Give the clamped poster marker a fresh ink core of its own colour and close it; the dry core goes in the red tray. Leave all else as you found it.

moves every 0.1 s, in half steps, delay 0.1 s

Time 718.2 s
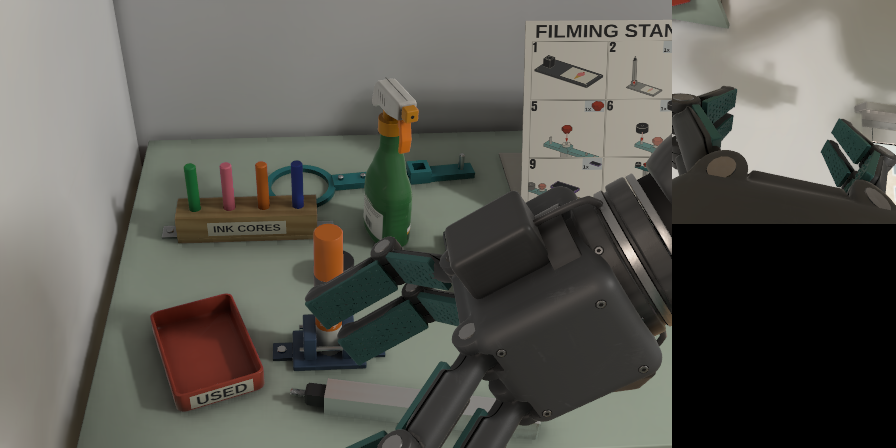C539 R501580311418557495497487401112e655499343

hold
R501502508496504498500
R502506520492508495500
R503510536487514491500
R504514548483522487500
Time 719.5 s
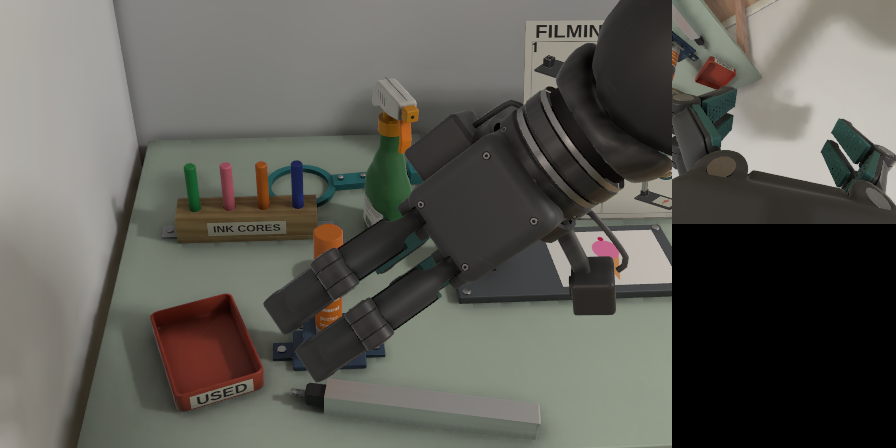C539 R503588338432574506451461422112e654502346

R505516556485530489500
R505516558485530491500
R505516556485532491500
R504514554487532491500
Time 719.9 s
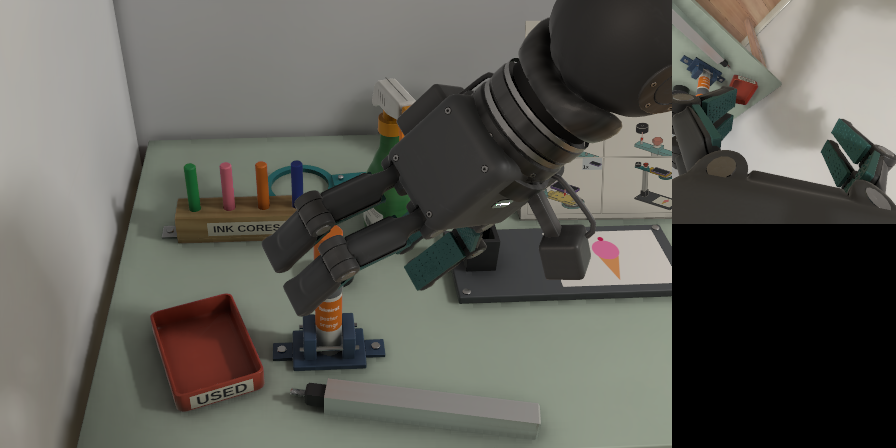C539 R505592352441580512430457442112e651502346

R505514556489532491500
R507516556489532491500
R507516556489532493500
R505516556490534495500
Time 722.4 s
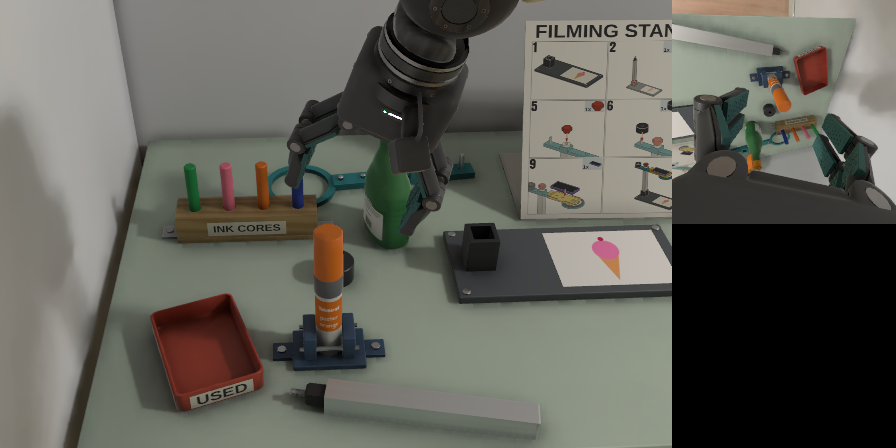C539 R507607393476594524407471523086e628503346

R477554532476500474500
R478554530476502474484
R484540521480502480500
R489526513487500487500
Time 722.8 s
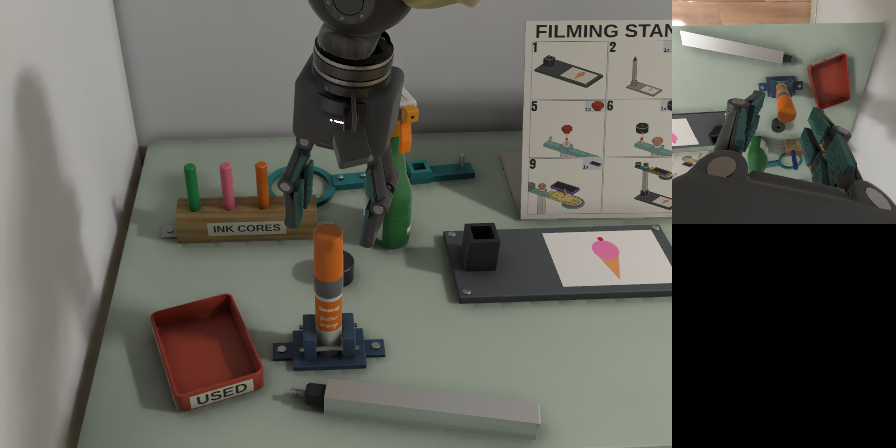C539 R502619400496600504404495527060e611522357

R495514508493500493500
R496508504498500496500
R498504502
R500500502500500500500
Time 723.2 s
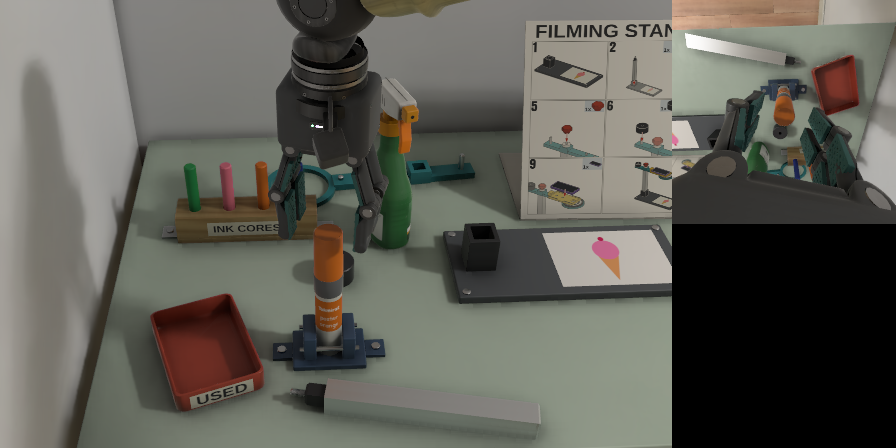C539 R501621401500600500404500527060e607526358

hold
hold
R500500498
hold
hold
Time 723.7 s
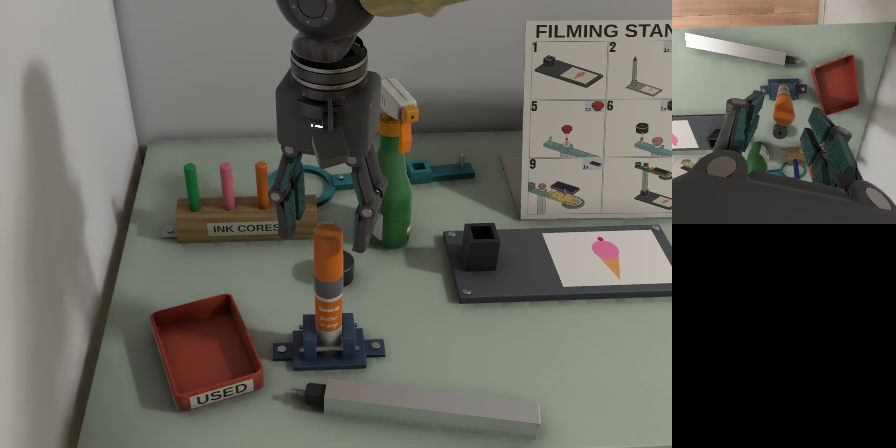C539 R501621401500600500404500527060e607526358

hold
R500510500500500500495
R500524500500500500488
R500540500
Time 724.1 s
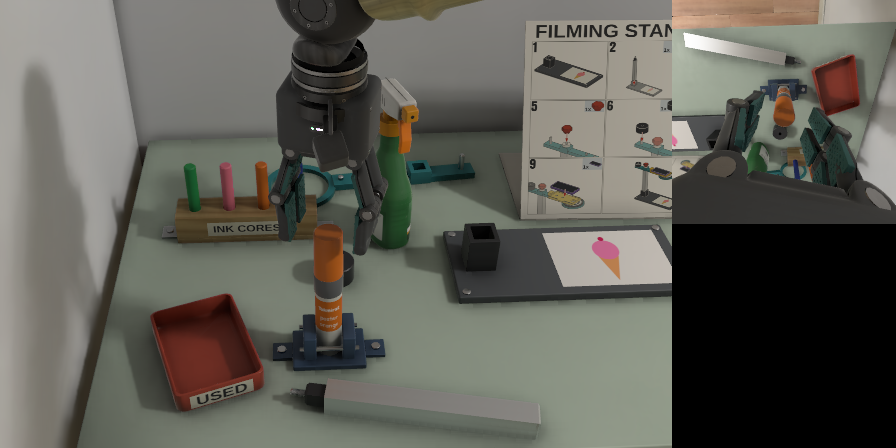C539 R501623401500600500404500527055e607526358

R500548500500500500496
R500550500
R500546498e488516505
R498536498
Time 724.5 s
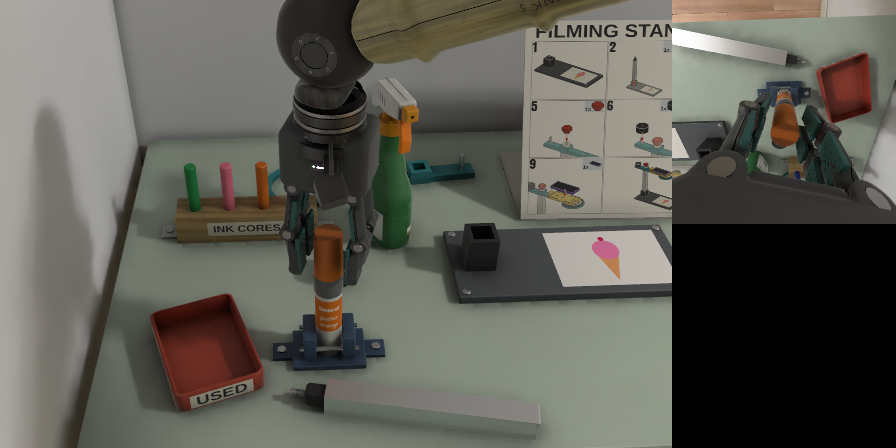C539 R501633401500600500404500527043e606530361

R500524498
R500514500
R500508500
hold
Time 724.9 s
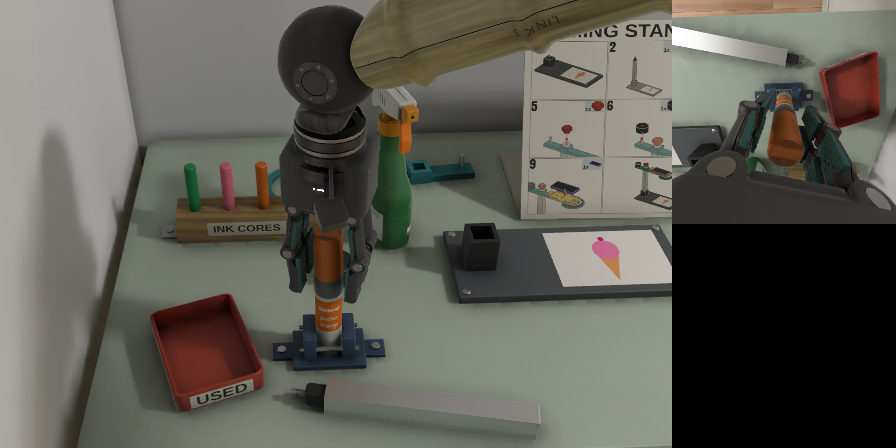C539 R501638401500600500404500527043e604532361

hold
R500500500500500500478
hold
hold
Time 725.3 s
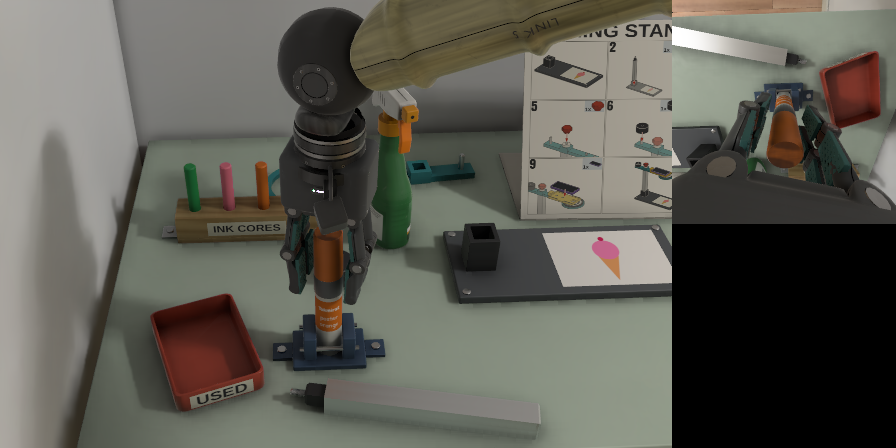C539 R501638401500600500404500527038e604533361

hold
R500498498500496500500
R500498498500474500500
R500498498500448500500
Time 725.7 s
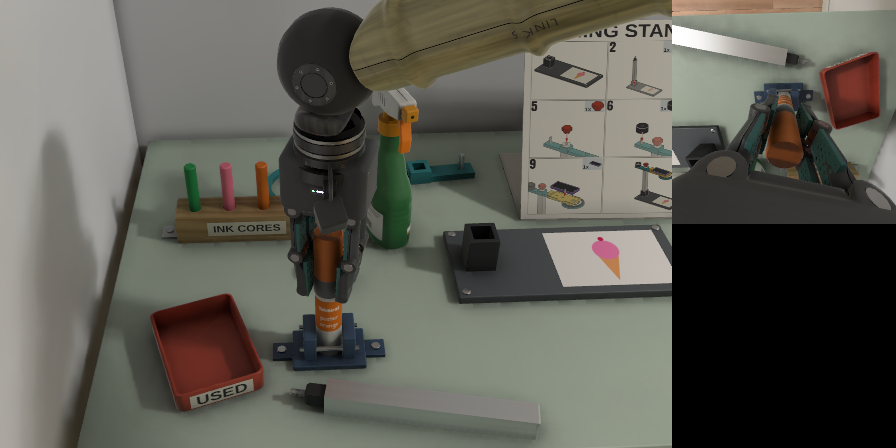C539 R501638401500600500403500525026e604533361

R500498498500420500500
R500498500500400500500
R500498500500392500500
R500498500500390500500e518530521
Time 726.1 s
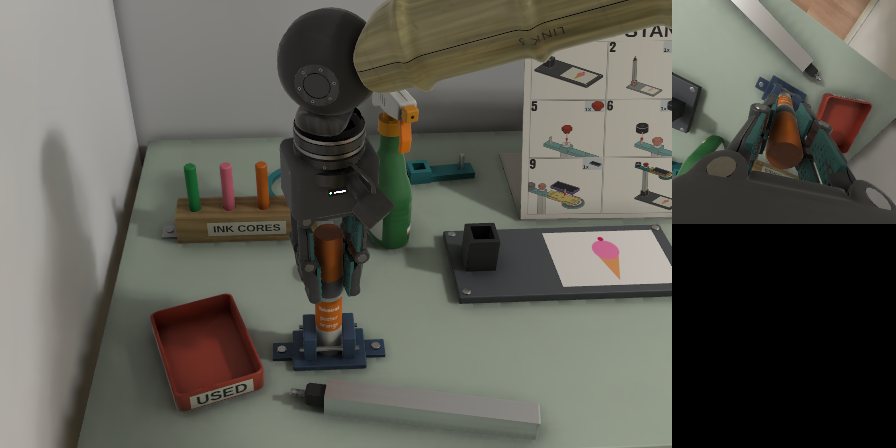C539 R501638401500600500407500463026e608538365

R500496500500390500500
R500496498502390500500
R500496500502390500500
R500496500502392498500
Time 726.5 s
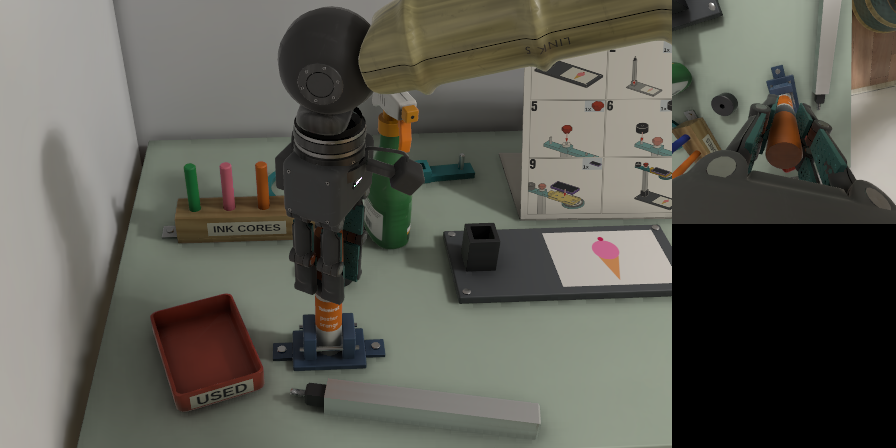C539 R501638401500600500464500407026e612545370

R500496500502394498500
R500496498502396500500
R500496500502396500500
R500496500502394500500
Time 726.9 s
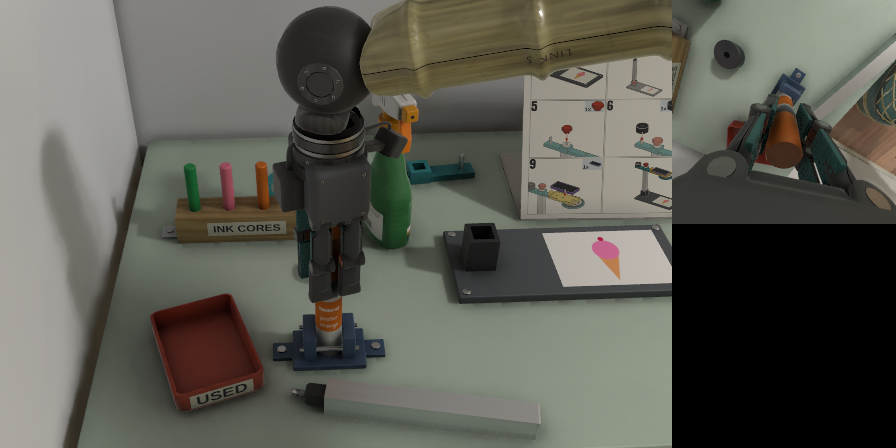C539 R501638401500600500549499413026e615553374

R500494500502394500500
R500494500502396500500
R500494500502396500500
R500494500502396500500
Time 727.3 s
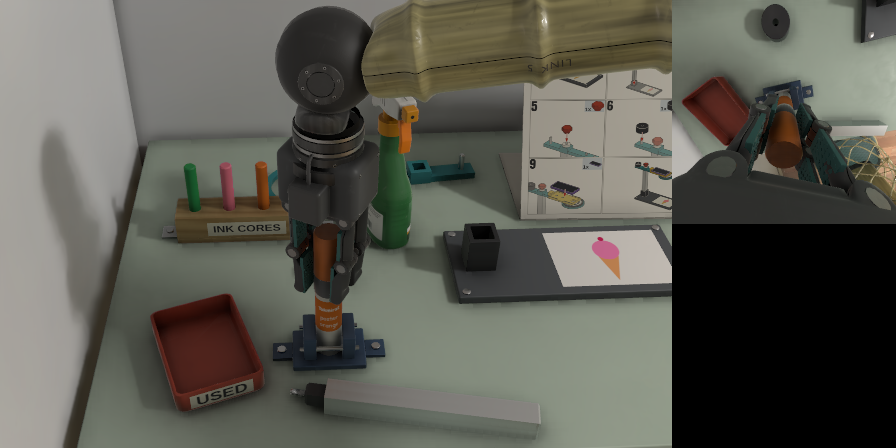C539 R501638401500600500593499464026e616558375

R500494500502396500500
R500494500502396500500
R500494500502396500500
R500494500502396500500
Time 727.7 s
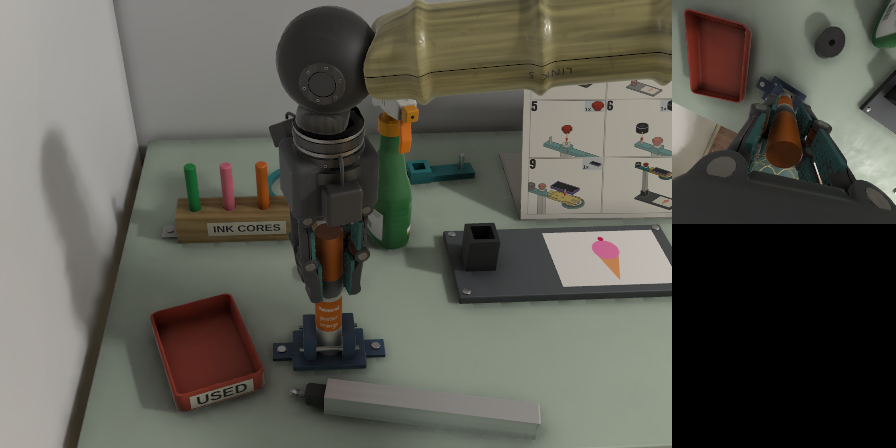C539 R501638401500600500592500540026e617563377

R500494500502404500500
R500494500502422500500
R500494500502446500500
R500494500502474500500
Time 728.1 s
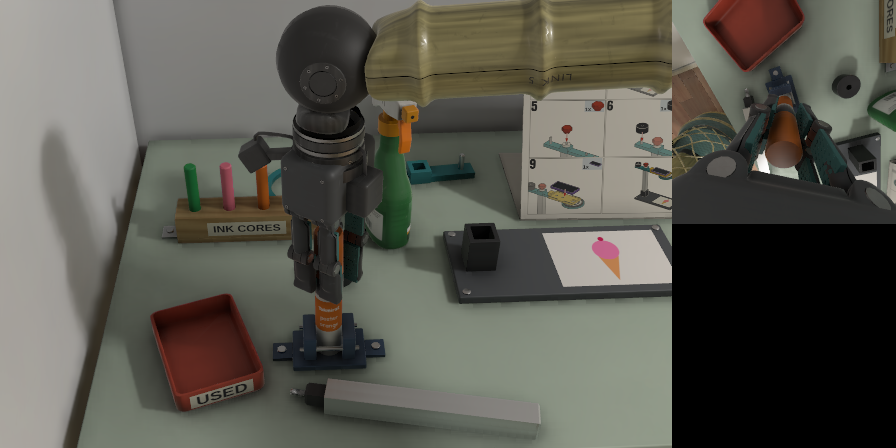C539 R501638401500600500549500587026e618566378

hold
hold
R500498500500500500500
hold
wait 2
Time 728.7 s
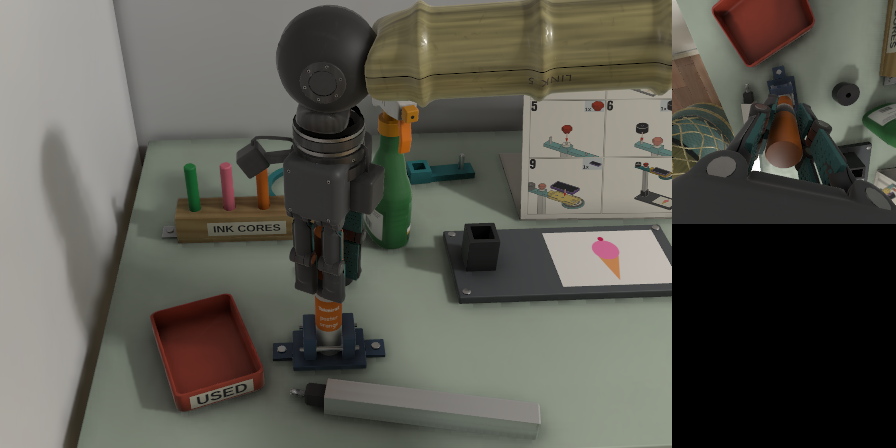C539 R501638401500600499542501591026e618567378

R500500500500500500500
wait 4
R500496500502528500510
R500494500502554500500
R500494498500580500500
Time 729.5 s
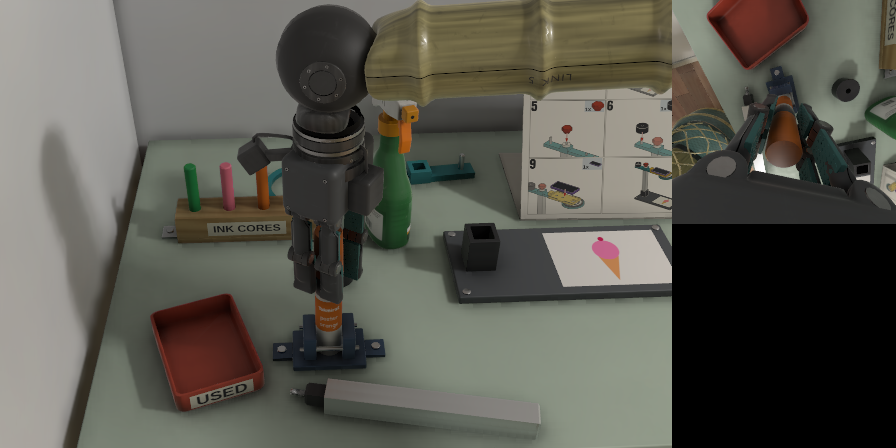C539 R501637401500600500554500584035e618567378

R500500498500598500500
R500502500500606502500
R500500498500604502500
R500500498498606500500
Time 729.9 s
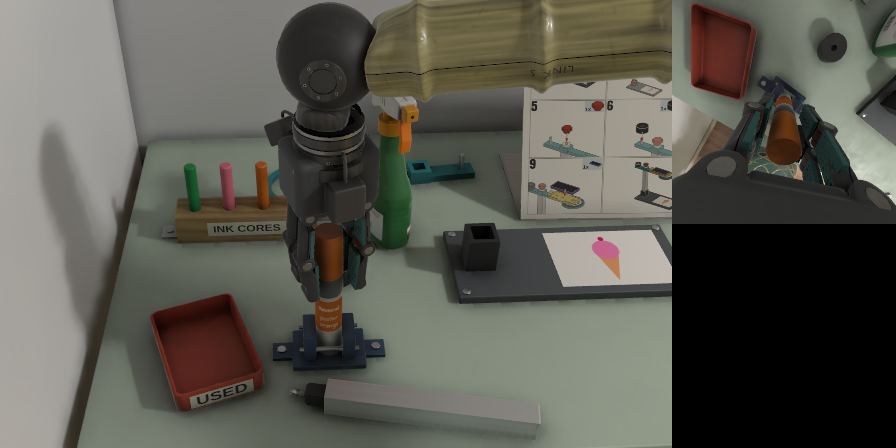C539 R501637401500600500596500528036e618563377

R498500498498606500500
R500502500498606500500
R502500500500606500500
R500498500500606500500
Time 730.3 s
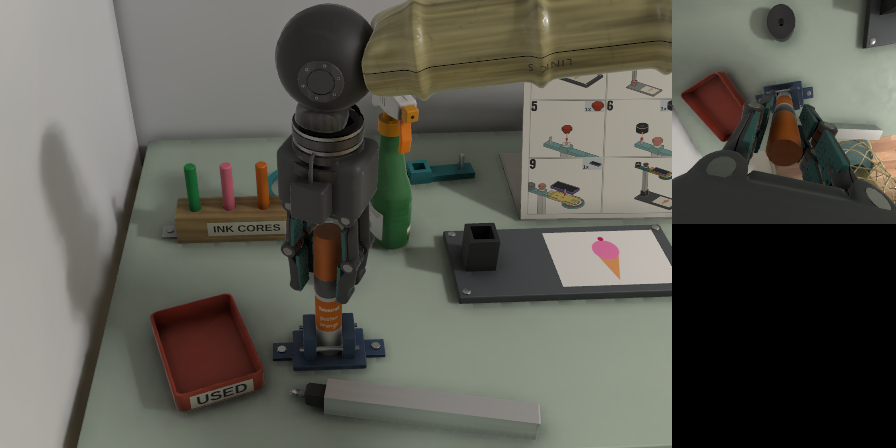C539 R501638401500600500588499452036e616558376

R498498498500606502500
R500500500500606502500
R502500500500606500500
R500498498498606500500
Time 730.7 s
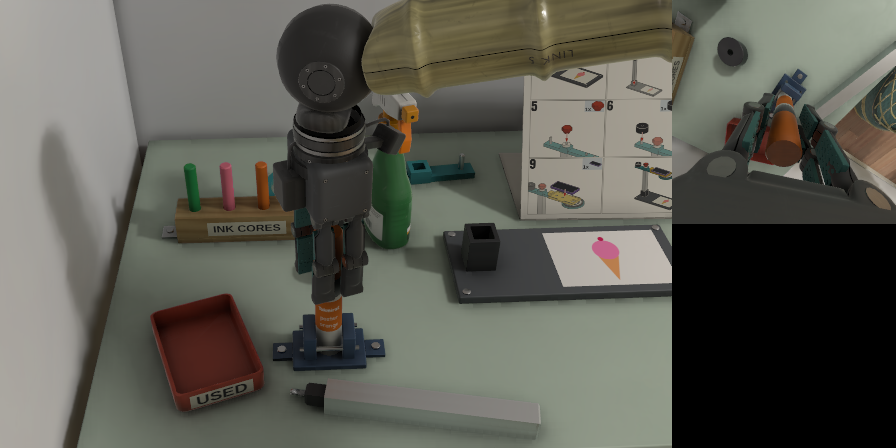C539 R501637401500600500527500404036e615553374

R498500500498606500500e489468485
R500498500500604502500
R500500500500606500500
R500498498500606500500
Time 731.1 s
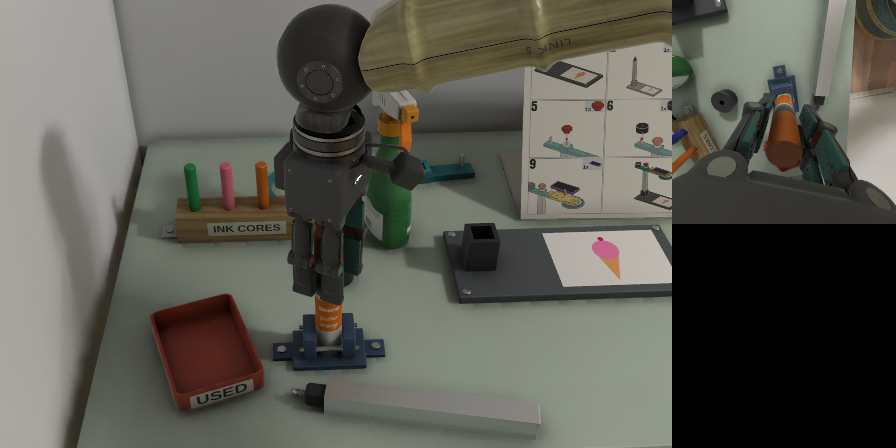C539 R501637401500600500450500413036e613547371

R500500500500606500500
R502498500500606500500
R500500500500604502500
R498500498500604502500e478462474
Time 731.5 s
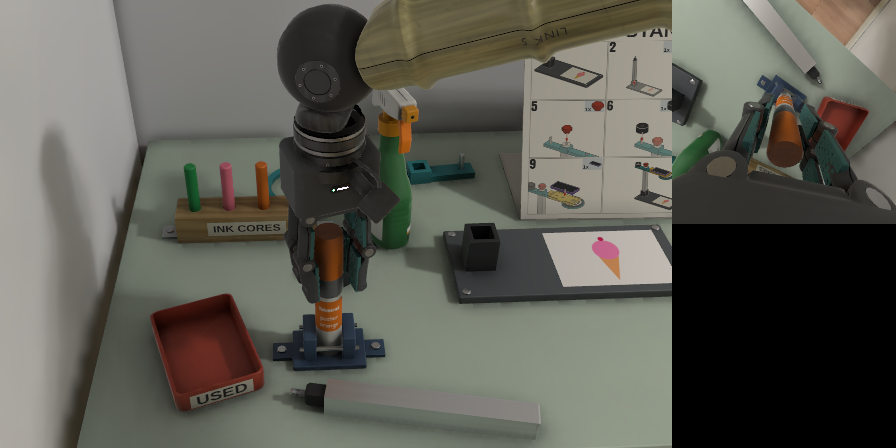C539 R501637401500600500403500475036e609540367

R500500498498606500500
R500498500498606500500
R500500500500606500500
R500498500500606500500
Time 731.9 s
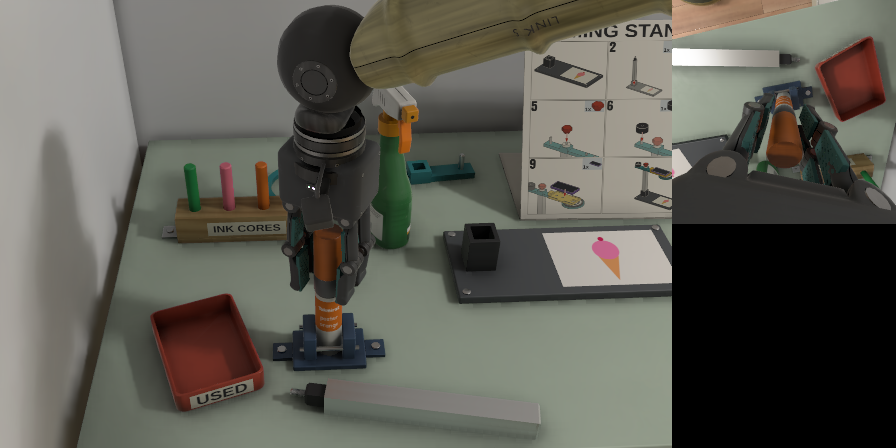C539 R501638401500600500419500559036e603531360

R500498498500602500500
R500500500500586500500
R500500500500560500486e478480476
R500498500500510500500
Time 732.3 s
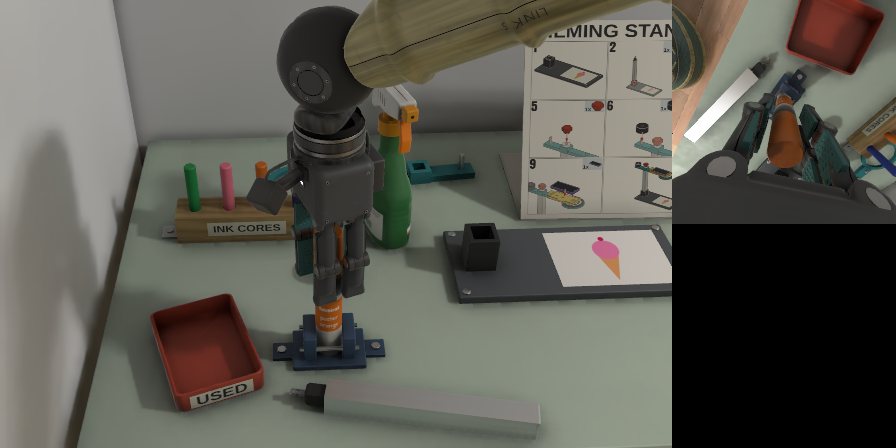C539 R501638401500600500470500595036e598525354

R500498498500462500500
R502500500500426500500
R502500500500404500500
R500500500500394500495
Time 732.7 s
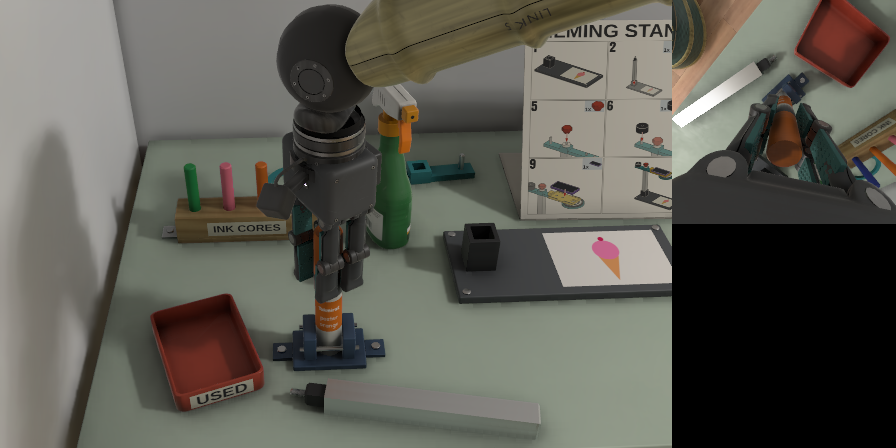C539 R501637401500600500437500578026e600528357

R500500500500392500500e526532528
R500500500502392500500
R500500500502394500500
R500500500500396500500
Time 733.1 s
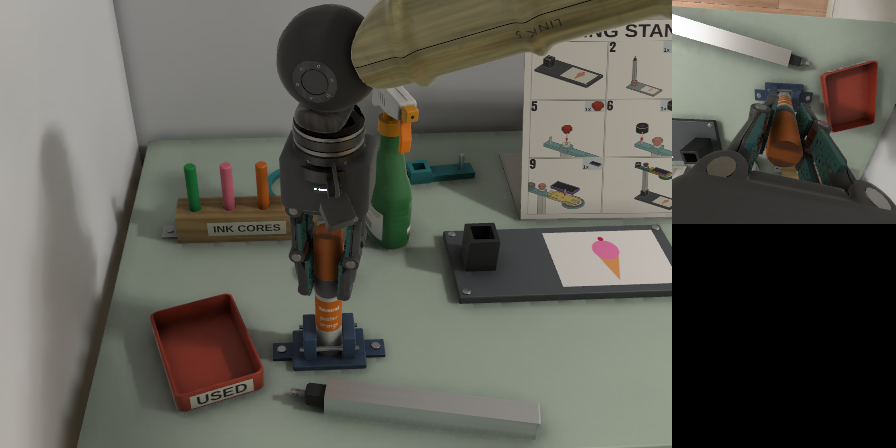C539 R501637401500600500400500509026e606535363

R500498500500394500500
R500498500500394500500
R500498500502394500500
R500498500502394500500
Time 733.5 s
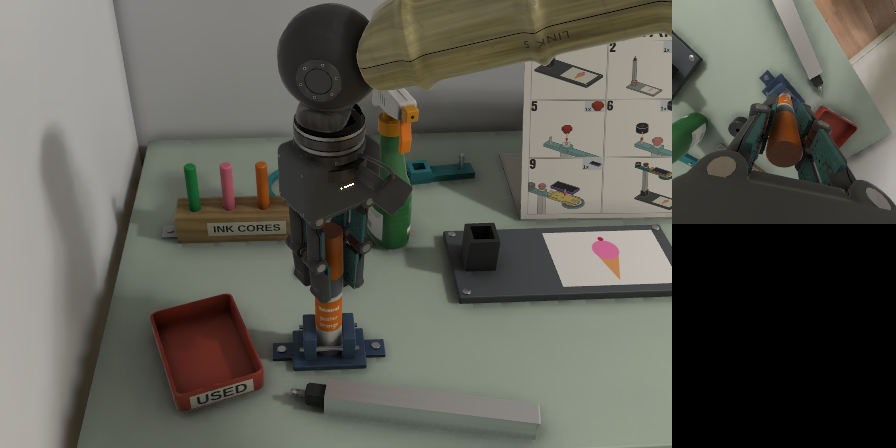C539 R501637401500600500423500436026e611543368

R500498500502394500500
R500498500502394500500
R500498500502394500500
R500498500502392500500e507520509
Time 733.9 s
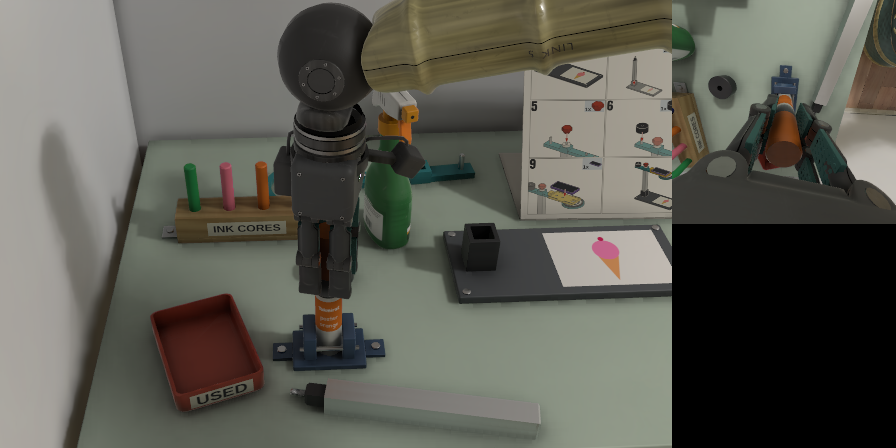C539 R501637401500600500491500400026e614550372

R500498500502394500500
R500498498502394500500
R500498498502394500500
R500496498502394500500
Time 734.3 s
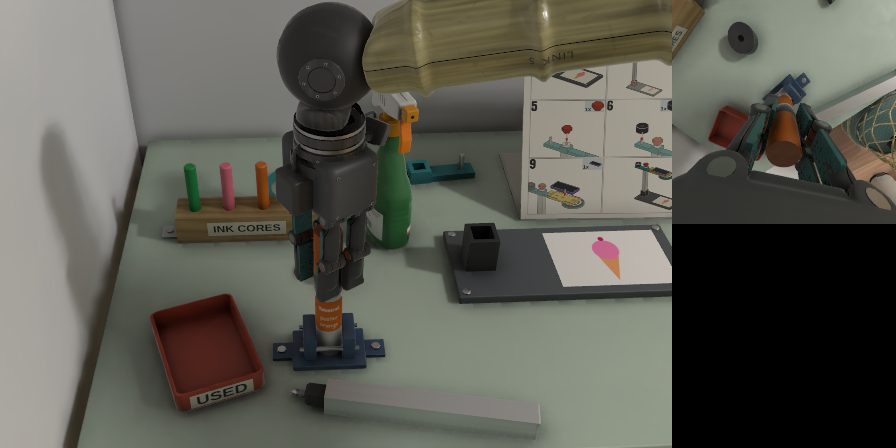C539 R501637401500600499565499424026e616555374

R500496498502394500500
R500496498502394500500
R500496498502394500500
R500496498502394500500
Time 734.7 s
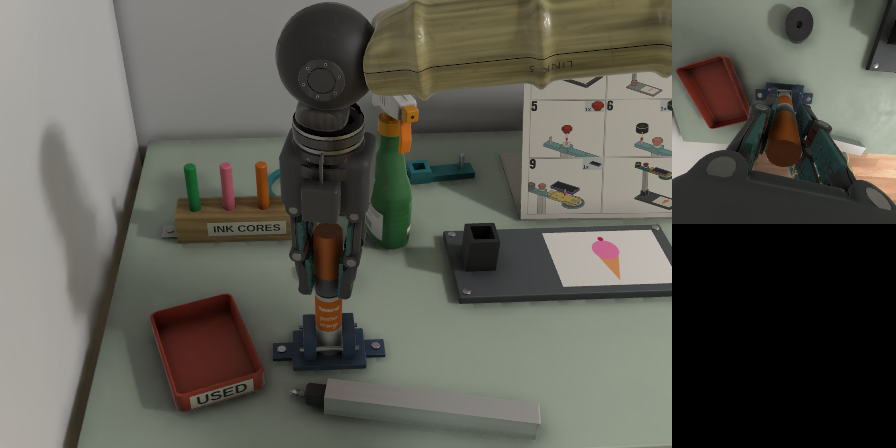C539 R501637401500600500600500503026e617561377

R500496498500394500500
R500496500500394500500
R500496498502396500500
R500496498502414500500
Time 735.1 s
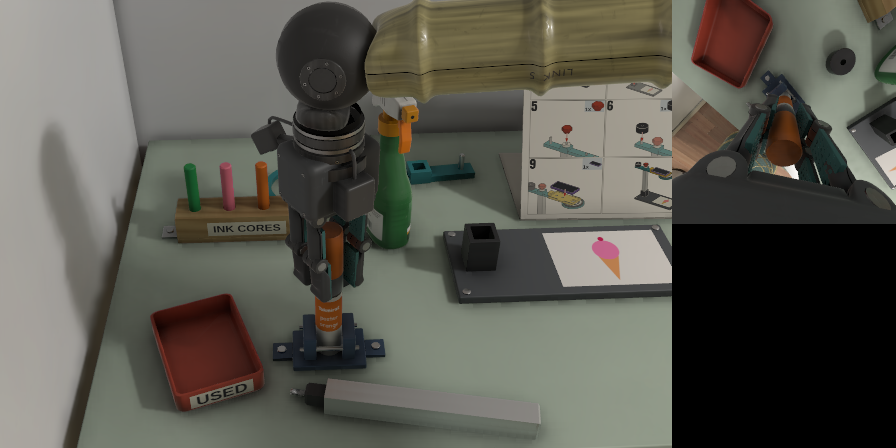C539 R501637401500600500575500566026e618565378

R500496500500436500500
R500496500500464500500
hold
hold
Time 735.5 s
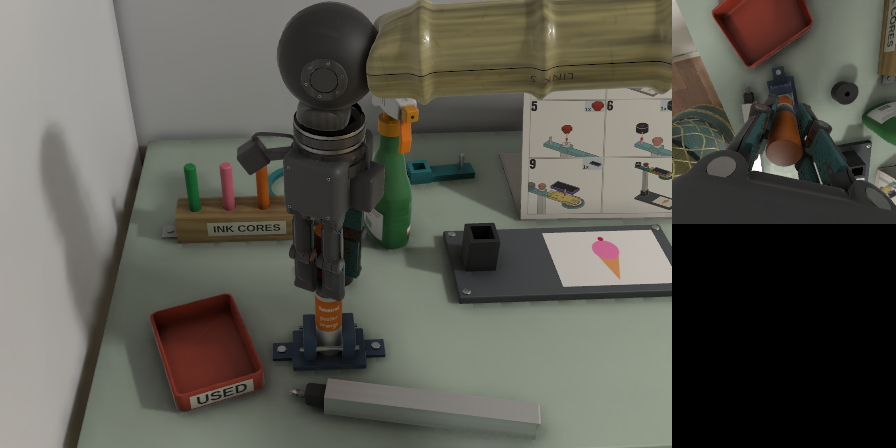C539 R501637401500600500543500590026e619567378

R500498500500500500500
hold
hold
hold
R500500500
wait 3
R500498500500504500510
R500498500500524500500
R500496498500550500500
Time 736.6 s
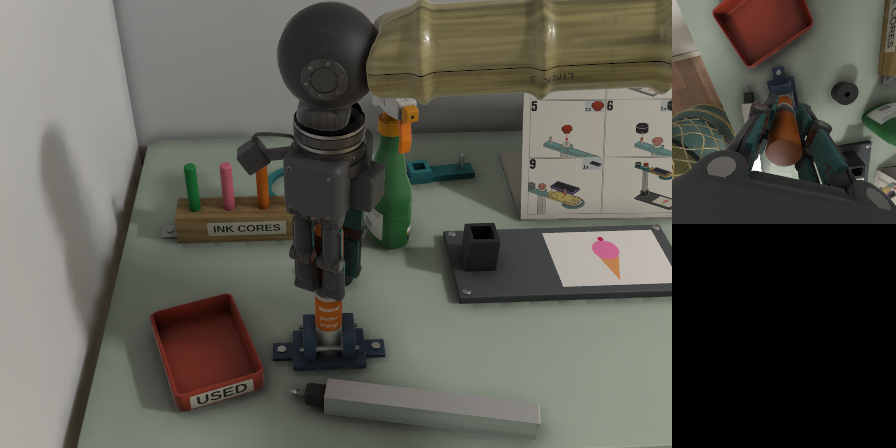C539 R501637401500600500544500590029e619567378

R500498498500576500500
R500498498500596500500
R500500500500604500500
R500500500500606500500
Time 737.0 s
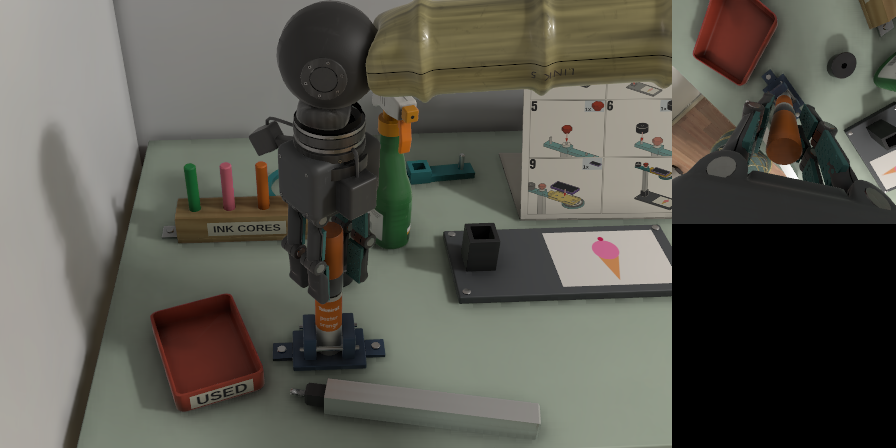C539 R501637401500600500583500555036e618564378

R500500500498606500500
R500498500500606502500
R498498498500606502500
R500500498498606500500
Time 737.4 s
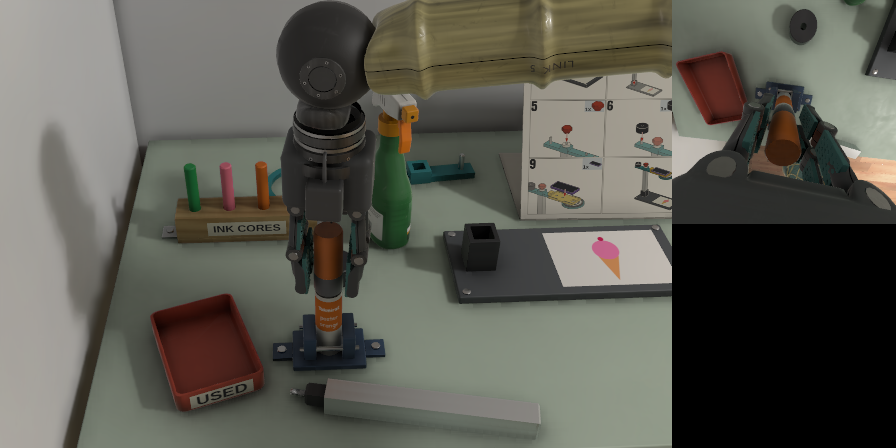C539 R501637401500600500598500479036e617560376

R500500500498604500500
R500500500500604500500
R500498498500606500500
R500498500500606502500
